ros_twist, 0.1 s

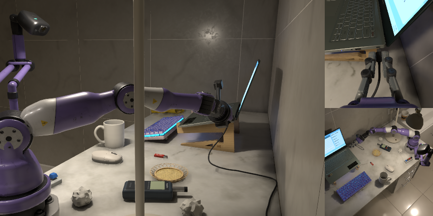R 621 139 139, 75 53 -40, 65 -72 25, 10. Camera 63 -537 356, 41 89 -21, 91 -42 1

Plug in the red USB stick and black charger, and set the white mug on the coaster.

twist: {linear: {x: 0.012, y: 0.006, z: 0.001}, angular: {x: 0.00, y: 0.00, z: 0.00}}
gripper: {position: 0.000}
